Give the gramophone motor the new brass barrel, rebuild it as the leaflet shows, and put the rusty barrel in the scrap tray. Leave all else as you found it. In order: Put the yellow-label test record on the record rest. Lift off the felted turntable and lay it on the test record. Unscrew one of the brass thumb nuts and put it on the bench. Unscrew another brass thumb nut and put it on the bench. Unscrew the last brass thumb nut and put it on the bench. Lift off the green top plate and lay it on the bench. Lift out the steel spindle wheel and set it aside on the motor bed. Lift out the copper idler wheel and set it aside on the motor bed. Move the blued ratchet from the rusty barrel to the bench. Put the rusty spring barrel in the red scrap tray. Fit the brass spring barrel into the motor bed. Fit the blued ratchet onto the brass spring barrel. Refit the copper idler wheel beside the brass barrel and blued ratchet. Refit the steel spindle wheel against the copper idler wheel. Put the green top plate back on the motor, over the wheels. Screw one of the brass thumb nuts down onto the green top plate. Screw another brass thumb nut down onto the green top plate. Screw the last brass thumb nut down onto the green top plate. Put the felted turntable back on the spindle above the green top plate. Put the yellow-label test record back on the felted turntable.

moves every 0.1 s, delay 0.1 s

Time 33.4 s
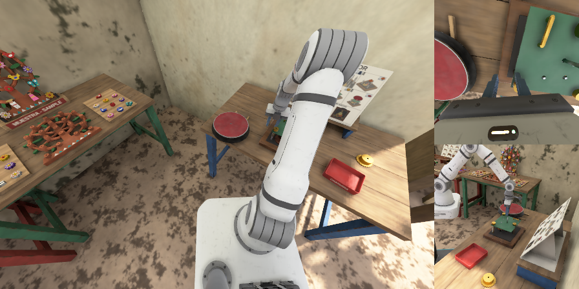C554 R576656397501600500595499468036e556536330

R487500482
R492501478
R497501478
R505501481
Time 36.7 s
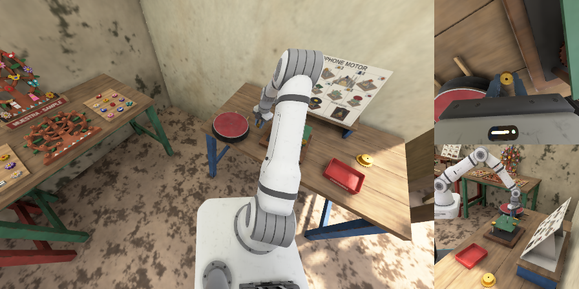C554 R565676412500600500559500419026e552551347

R500517500500500500500
hold
R500501500
hold
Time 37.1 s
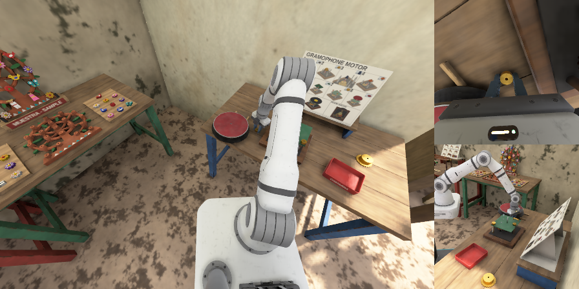C554 R565684412500600500559500419026e553557351

hold
R500500499500500500512
hold
hold
hold
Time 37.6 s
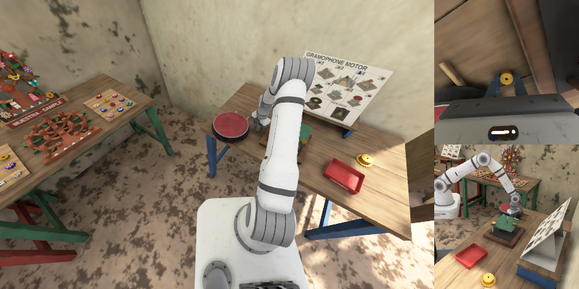C554 R565684412500600500559500419027e553557351

hold
R500499500
R500495500
R500487500
R500476500
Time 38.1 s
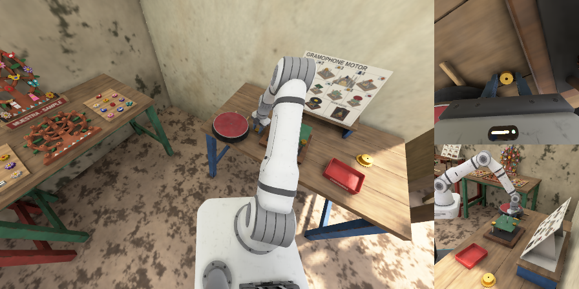C554 R565684412500600500559500419038e553556351

R500465500
R501459500
R502457499
R506460498500502500500
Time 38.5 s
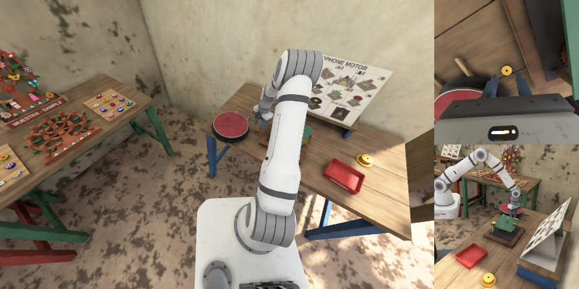C554 R565671412500600500559500419038e552549345

R512464498500505500500
R521471497500508500504
R530478496500510500500
R539485494499513500500
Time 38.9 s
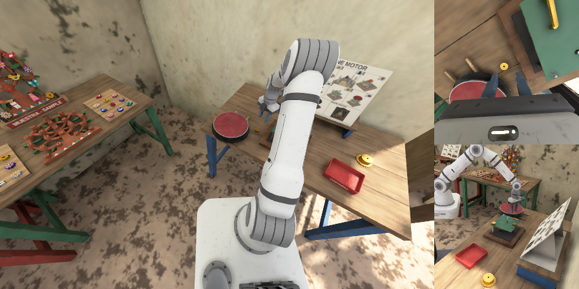C554 R568657412500600500555500416038e553542339

R546490493499516500500
R550493493500518500500
R551494492500518500500
R552493492500518500500
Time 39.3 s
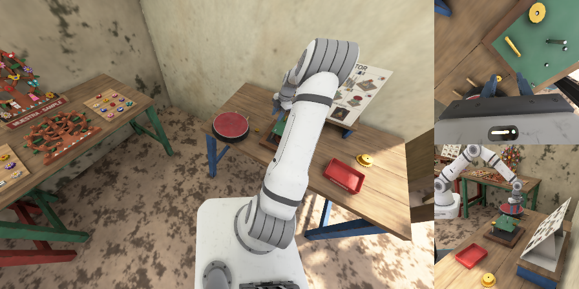C554 R585651410500600500537500407042e561542336

R552494493500518499500
R549497493500517499500
R543502494500515500500
R530504495500510500500
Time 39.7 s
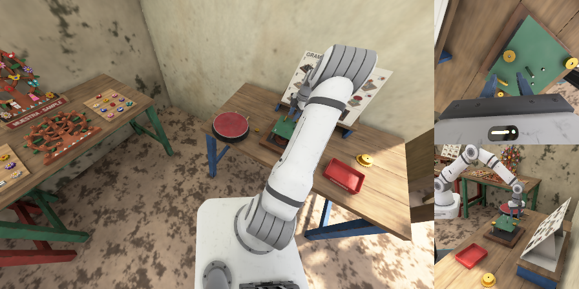C554 R606649407500600500512500401042e571545335

R514504498
R503500500500501499500
hold
hold
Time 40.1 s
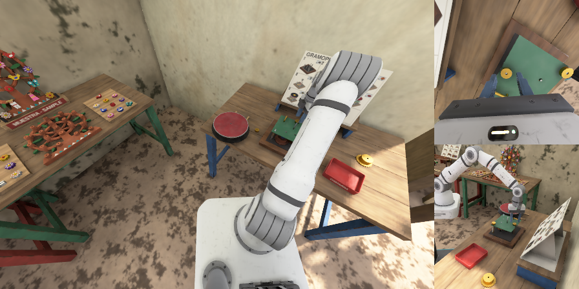C554 R617650405500600500500500400042e575547335

R500510500
R500518500
R500519500
R500512501
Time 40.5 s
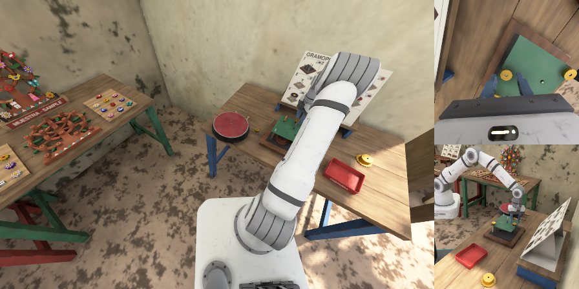C554 R617654406500600500500500400042e576549336

R500505500
hold
hold
R500500500500500500460
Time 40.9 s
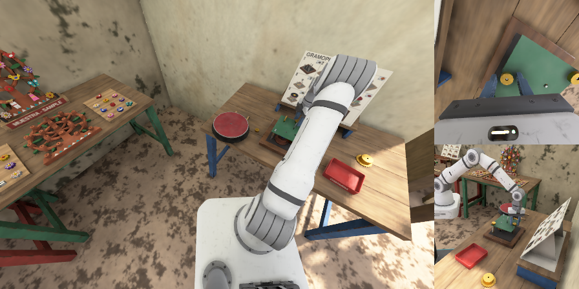C554 R617657406500600500500500400042e576550337

R500500500500500500460
R500500500500500500460
hold
R500500499500500500467
R500500500
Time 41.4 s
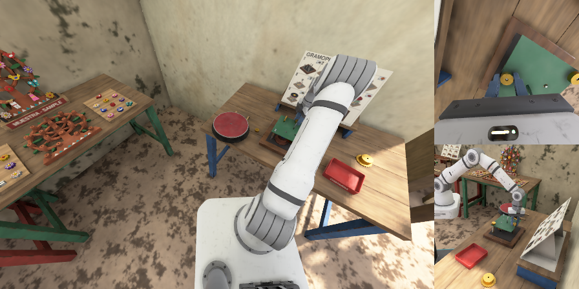C554 R617657406500600500500500400028e576550337

R500500500500496500500
R500500500500477500500
R500500500500456500500
R500500500500445500500
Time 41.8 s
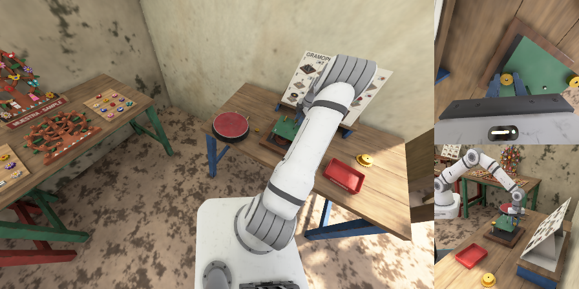C554 R617657406500600500512500401026e576550337

R500500500500443501500
R500500500500442501500
R500500500500446501500
R500500500501465500500
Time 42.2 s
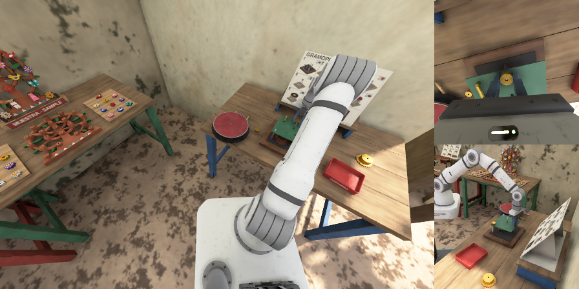C554 R617657406500600500573500432026e576550337

hold
hold
hold
R500500500500500501510
R500500500500500501509
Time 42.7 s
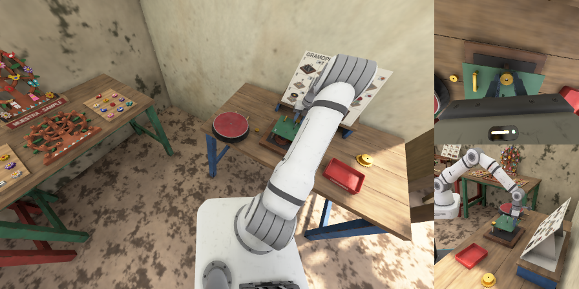C554 R617657406501600500594500467026e576550337

hold
hold
R500499495
R501500487
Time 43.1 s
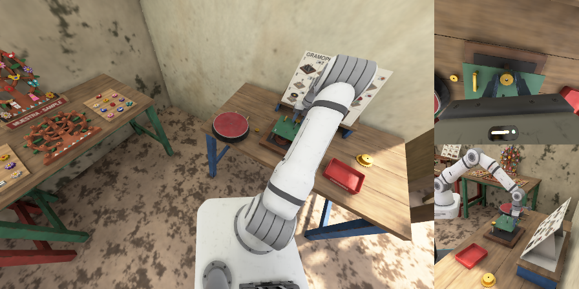C554 R617657406500600500594500467035e577550337

R505500482
R510499484
R517499488
R523499495
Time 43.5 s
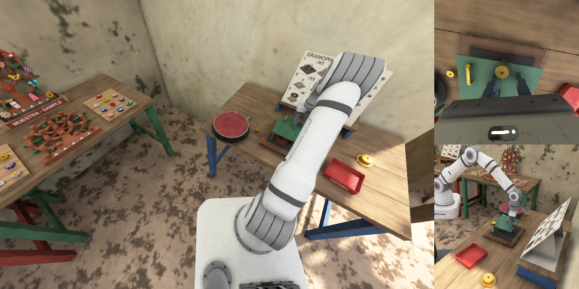C554 R618657401499600500594501467037e578547334

R521499505
R515500513
R510500520
R505500523
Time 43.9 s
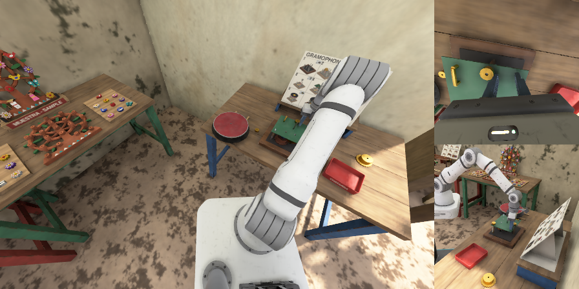C554 R625657400499600499595501468035e581550335

R499500521
R491500518
R483500513
R477500506500500500500
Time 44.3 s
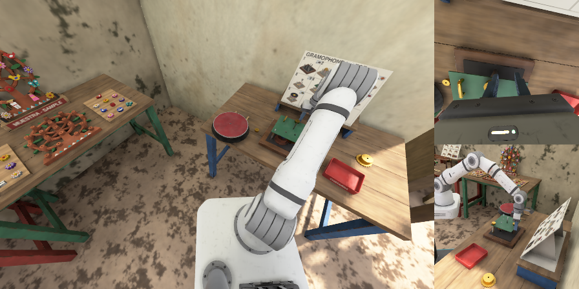C554 R626657407500600500594500467035e581555338

R479501496
R483501486
R490500479
R495500478
